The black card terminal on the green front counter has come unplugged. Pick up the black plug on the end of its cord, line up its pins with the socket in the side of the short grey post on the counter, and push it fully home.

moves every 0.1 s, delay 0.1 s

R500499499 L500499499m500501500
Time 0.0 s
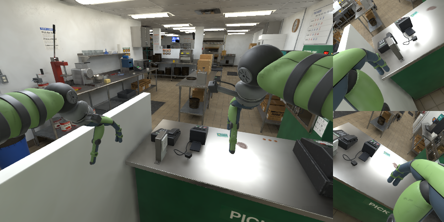C523 R550566353500600500534500594118t515472641i523610644m506610644e580533242 L445587366500600500466500406118t515527641i523390644m506390644e420537249

L505501504t500495502i500506500m500506500
L512504512500501499500t500489502i500512500m500512500
L522508525500502499500t500489502i500512500m500512500
L531512536499503498500t500492503i500512500m500512500
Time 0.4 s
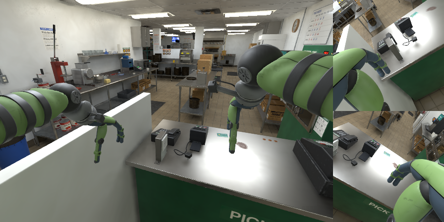C523 R550566353500600500534500594118t515472641i523610644m506610644e580533243 L448588368501600500465500406105t515519643i523399644m506399644e420537251

R501500499 L537516544499503498500t500490500i500512500m500512500
L540517546499504498500t500492499i500512500m500512500
L540518546500504498500i500512500m500512500
L540517546500504497500t500495500i500505500m500505500
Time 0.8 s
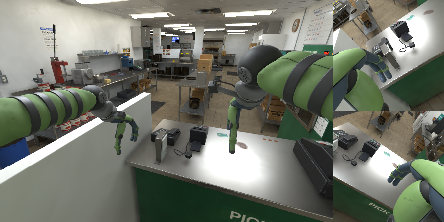C523 R550566353500600500534500594118t515472641i523610644m506610644e580533242 L461594384503600498461499408079t515509644i523414644m506414644e421535269

L540518546500504497500t500492499i500504500m500504500
L540518546500503497500t500491500i500502500m500502500
L539519545500503498500t500493501
L539520544500503498500t500497501i500505500m500503500
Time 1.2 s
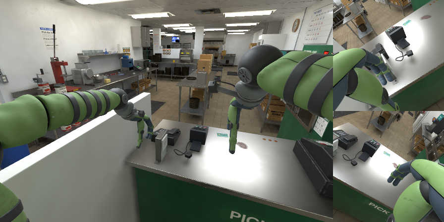C523 R550566353500600500534500594118t515472641i523610644m506610644e580533242 L475601402506600496457499410067t515502645i523420644m506420644e425537290

L539520544500504498500t500484503i499513498m500507499
L539521545500504497500t500498500i500499500m501500500
L539522545500504497500m500497500
L539523544500503497500
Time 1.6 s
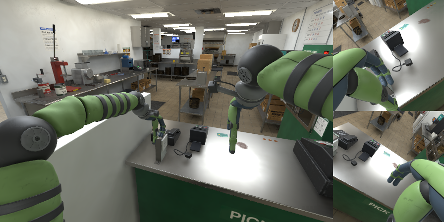C523 R550566353500600500534500594118t515472641i523610644m506610644e580533242 L489609419508600495453500412055t515494647i523425643m506423643e431544311

L539524543500503498500
L538525543500503498500
L538527542500504498500
L538529542500504497500
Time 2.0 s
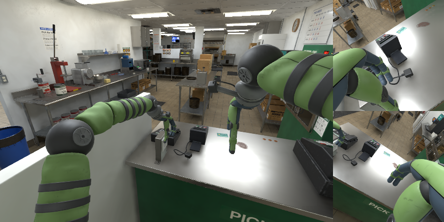C523 R550566352500600500534500594118t515472641i523610644m506610644e580533242 L503618435511599493449500414062t515498646i523421644m506420644e441555330

L537531540500504497500
L536533539500503497500
L534536537500503497500
L533540535500503498500
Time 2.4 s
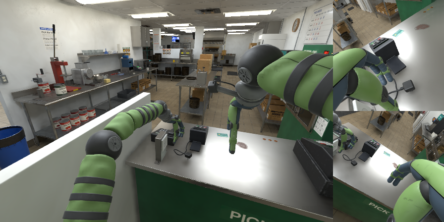C523 R550566352500600500534500594118t515472641i523610644m506610644e580533242 L517630450514599492445501416062t515498646i523421644m506420644e452571346

L529543529500504498500
L525544521500503498500
L516540513500503498500
L510532507
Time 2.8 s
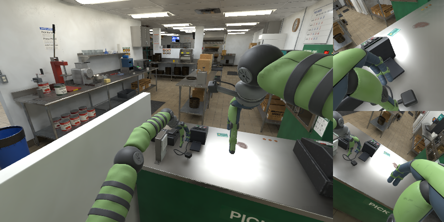C523 R550566352500600500534500594118t515472641i523610644m506610644e579533241 L527646460516598490441501419062t515498646i523421644m506420644e466594357

L504521503500501499500
L502509500
hold
hold
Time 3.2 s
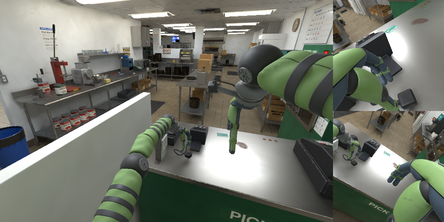C523 R550566352500600500534500594118t515472641i523610644m506610644e580533241 L529653462517598490440502420062t515498646i523421644m506420644e470604360

hold
hold
hold
hold
L499498497
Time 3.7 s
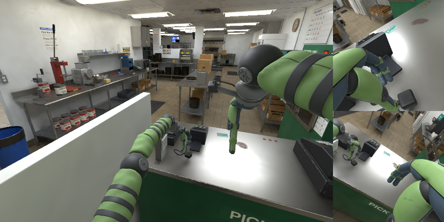C523 R550566352500600500534500594118t515472641i523610644m506610644e580533241 L529653462517598490440502420062t515498646i523421644m506420644e470603360

hold
L499498497
hold
hold
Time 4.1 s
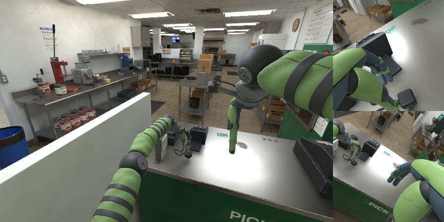C523 R550566352500600500534500594118t515472641i523610644m506610644e580533242 L529653462517598490440502420062t515498646i523421644m506420644e469602359

L506509494500500501500t500499500i500502500m500502500
L512519491501501502500t500496500i500505500m500505500
L514526489501501503500
L512524491501501503500i500502500m500501500
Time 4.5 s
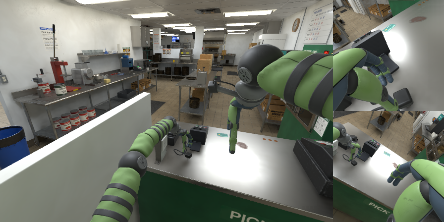C523 R550566352500600500534500594118t515472641i523610644m506610644e580533242 L531658460515598490440501420057t515495646i523424644m506424644e469601359

L508520493501501503500t500491502i500506499m500503500
L506514495t499500500i500501500m500501500
L503508496t500501500
hold
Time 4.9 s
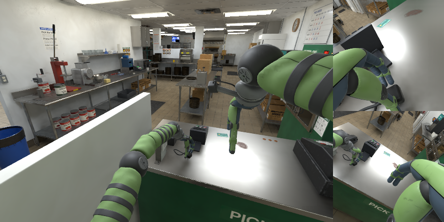C523 R550566352500600500534500594118t515472641i523610644m506610644e579533242 L534665458512599491439500421049t515491647i523427644m506426644e470601359

Li500499500
Lt500498500i500503500m500503500
Lt500496500i500505500m500505500
Li500505500
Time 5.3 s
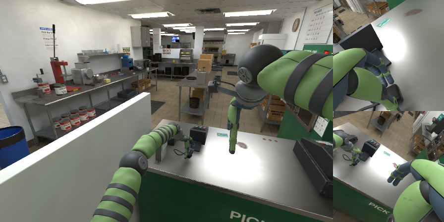C523 R550566352500600500534500594118t515472641i523610644m506610644e579533242 L534665458512599491439500421049t515491646i523428644m506427644e470601359

Lt500496500i500505500m500505500
Lt500495500i500505500m500505500
Lt500495500i500505500m500505500
Li500502499m500501499
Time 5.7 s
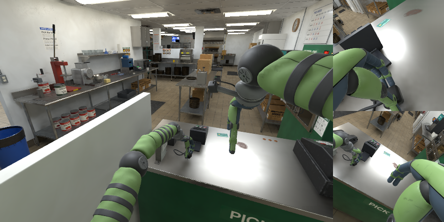C523 R550566352500600500534500594118t515472641i523610644m506610644e579533242 L534665458512599491439500421038t515486646i523433644m506433644e469601359

Lt500489501i499507497m500503498
Lt500481501i498512495m500506497
Lt501478501i498514496m500507498
Lt501477501m500508498
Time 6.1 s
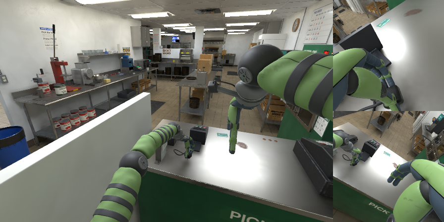C523 R550566352500600500534500594118t515472641i523610644m506610644e579533242 L534665458512599491439500421036t514484647i523434643m506433643e470601359

Li499514496
Lt502479500
hold
hold
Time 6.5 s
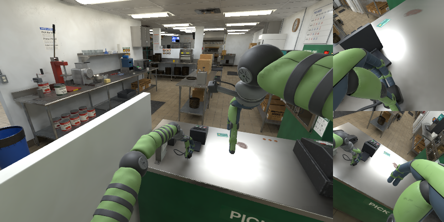C523 R550566352500600500534500594118t515472641i523610644m506610644e579533242 L534665458512599491439500421035t514483647i523434644m506433644e470601359

hold
hold
L500500499
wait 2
L501496498502499504500
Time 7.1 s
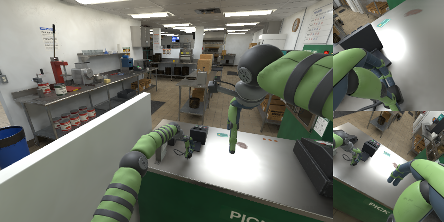C523 R550566352500600500534500594118t515472641i523610644m506610644e579533242 L534665458512599491439500421035t515483647i524434644m506433644e470601359

L502491498505498509500
L503487496508497514500
L502484496510497517500
L501483496511497519500t503479501
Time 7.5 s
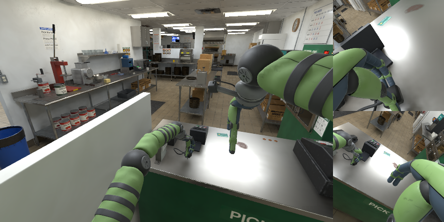C523 R550566352500600500534500594118t515472641i523610644m506610644e580533241 L534663458503600495441498420035t515483647i524434644m506433644e473597357

L500483496511496519500
L499484496511496519500
L498484496511496519500
L496484496511496519500
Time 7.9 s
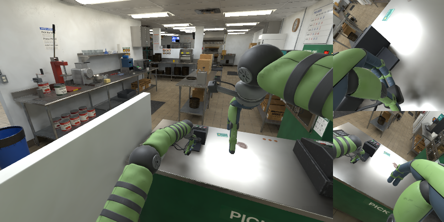C523 R550566352500600500534500594118t515472641i523610644m506610644e579533242 L533658458480598508445495417035t515483648i524434644m506433644e482588351

L495486496511496519500
L494487496511496519500
L493488496511496519500
L493489495511496519500
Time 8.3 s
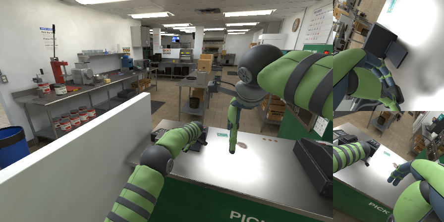C523 R550566352500600500534500594118t515472641i523610644m506610644e579533242 L530653458457588519450494413034t515483648i524434644m506433644e493584344

L492490495511496519500t504480500m499509496e525503487
L491491495511496520500
L489491496511496520500
L489493496511496520500
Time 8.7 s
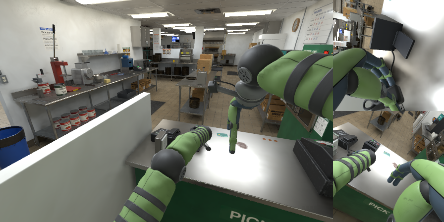C523 R550566352500600500534500594118t515472641i523610644m506610644e579533242 L526649457437573527456495411035t514483647i524434644m506433644e501584339

L488494497511496519500
L488495496511496519500
L487495496511496519500t505480500i497514496
L487495496511496519500
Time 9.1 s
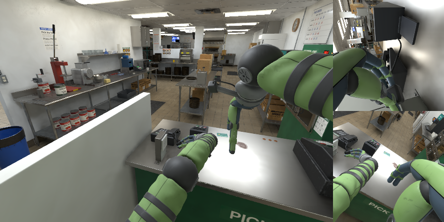C523 R550566352500600500534500594118t515472641i523610644m506610644e579533242 L521646456421551532461497408035t514483647i524434644m506433644e510588335

L486496497511495519500
L486496497511495519500
L486497497511496519500
L488497497510497516500
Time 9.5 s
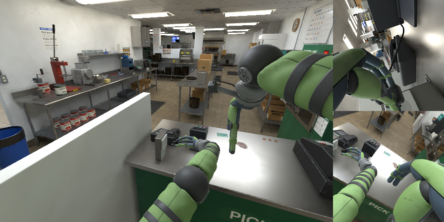C523 R550566352500600500534500594118t515472641i523610644m506610644e579533242 L516643456409527533466500406035t515483647i523434644m506433644e518595332

L490497497508497513500
L493498498505498508500
hold
hold
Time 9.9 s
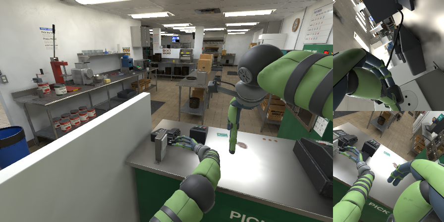C523 R550566352500600500534500594118t515472641i523610644m506610644e579533241 L513642455405508532468503405035t515483647i523434644m506432644e522601331

hold
L495505499502499500500
L492511500504498500500
L489514502504497500500
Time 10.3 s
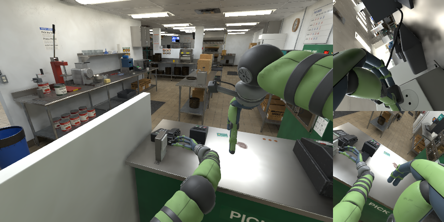C523 R550566352500600500534500594118t515472641i523610644m506610644e579533241 L512642455405506532468503405035t515483647i523434644m506432644e522602331

L487511503504497500500
L487506503
L488503502
L489500502
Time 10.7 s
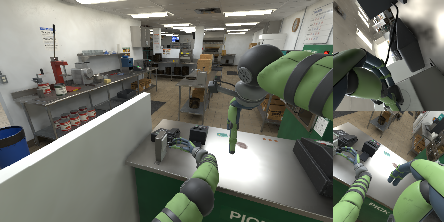C523 R550566352500600500534500594118t515472641i523610644m506610644e579533241 L509646456404504529471507404035t516483647i523434644m506433643e522607333

L489499502
L490499502
L491499502
L492499501
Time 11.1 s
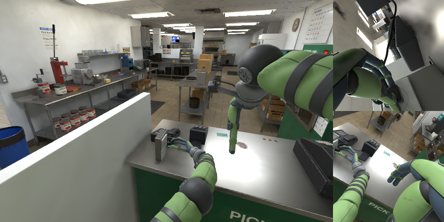C523 R550566352500600500534500594118t515472641i523610644m506610644e579533241 L506647457404504529471507405035t516483647i523434644m506433643e521606333

hold
hold
L491499500t505466498i497522492m500513496
L488499502t506451494i496530488m500517494
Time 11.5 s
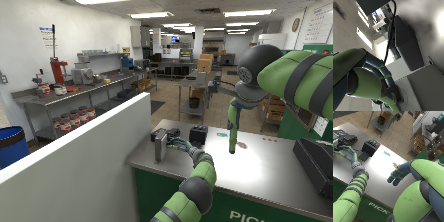C523 R550566352500600500534500594118t515472641i523610644m506610644e579533241 L505647458405504529471507405035t516483647i523434644m506433643e521606333

L485499503t506450493i496530487
L483499503t506450493i496531487m499519493
R498499499 L481499504
L482498503
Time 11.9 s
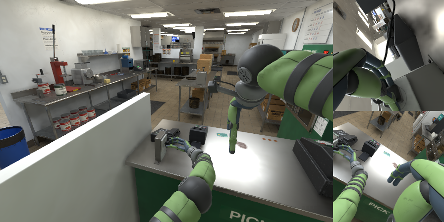C523 R550566352500600500534500594118t515472641i523610644m506610644e579533242 L503647458405504530471507405033t515481647i522434644m506432644e520606334

L479498504t504449493m500518494
L477498505
L473498506
L470497507
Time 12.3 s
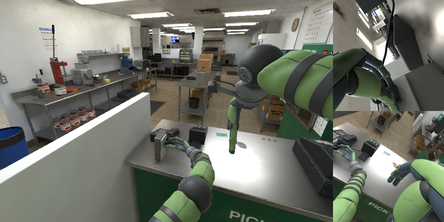C523 R550566352500600500534500594118t515472641i523610644m506610644e578533242 L501647459405504530470507405033t513481647i521434644m506432644e520605334

L469498507
L468497507501498500500
L467497507
hold
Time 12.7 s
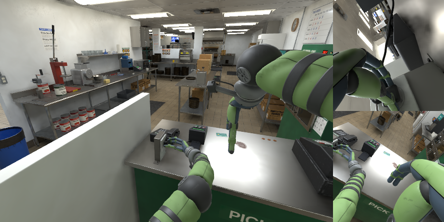C523 R549566352500600500534500594118t515472641i523610644m506610644e578533242 L500647459405504531469507405034t513482647i521434644m506432643e519605334

hold
hold
hold
L479498504t505452494i499530488m500517494
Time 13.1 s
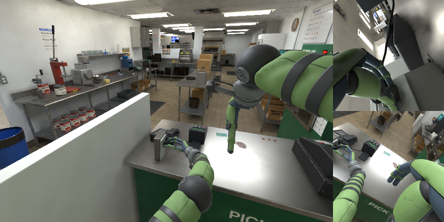C523 R555565353500600500534500594118t515472641i523610644m506610644e582532243 L506646460405504532468507405034t513482647i521434644m506432643e525603334

L489498501t504459496i499526490m500515495
L495499499t504465498i499523492m500513496
L499500498t503469499i498521493m499512496
L498500498t503472499i498519493
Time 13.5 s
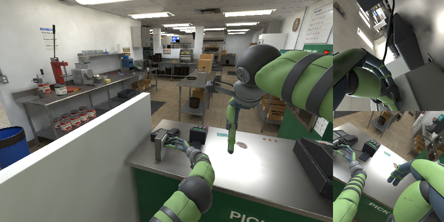C523 R549566353500600500534500594118t515472641i523610644m506610644e578533242 L501647459405504530470508405034t513481647i523434644m507432644e520605334

L499500498t502474500i497518494m499511497
Lt502476500
Lt502477500i498517495
hold
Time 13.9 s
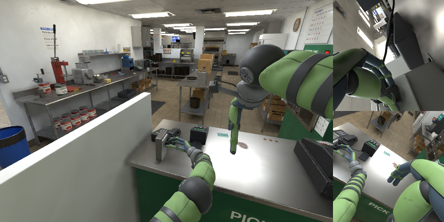C523 R551566352500600500534500594118t515472641i523610644m506610644e580533241 L503647458405504530470508405034t514481647i523433644m506431644e521606333

Lt502483500i498513496m500508498
Lt500494500i499504499m500503499
L498500498t500501500i499500500m499500500
L497500498i500499500m500499500
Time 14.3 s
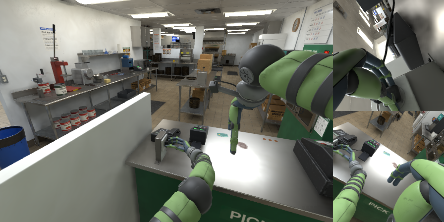C523 R551566352500600500534500594118t515472641i523610644m506610644e580533241 L502647459405504530471508405036t514482647i523432644m506431644e521606333

L496500499t500502501i500499500m500499500
R498499499 L497500499t500502500i500499499m500498499
Lt500502500i500499500
Li500499500
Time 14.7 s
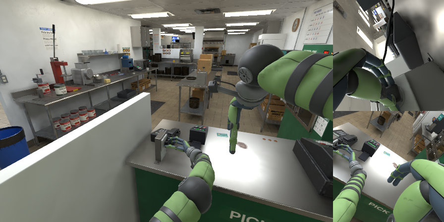C523 R550566352500600500534500594118t515472641i523610644m506610644e579533242 L501647459404504529471508405041t513485647i523430644m506428644e521606334

L500499499t500504499i500496499m500497500
L506499496t501511498i500491499m500492500
L514498493t501511498
L525497488t501508499m500496500
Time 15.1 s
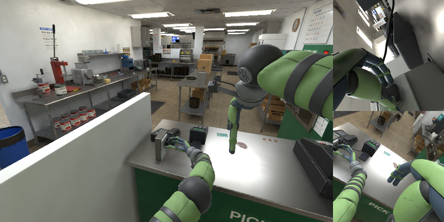C523 R550566352500600500534500594118t515472641i523610644m506610644e579533242 L503647458404504529471508405054t514492646i523423644m506422644e521606334

L533494484
L539490480
L540485478
L534483479
